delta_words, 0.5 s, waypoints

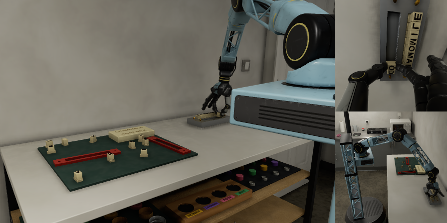R 309 329 1532, -6 100 7, -62 -10 78, 18, tips 0 -20 176, 30 101 174, 0 21 178, -30 109 169. Base. Camera 395, 0 21 98, 100 -2 0

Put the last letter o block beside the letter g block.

R right 1 down 9 close 15t500505498i500500500m500492498r500502499 B500500499
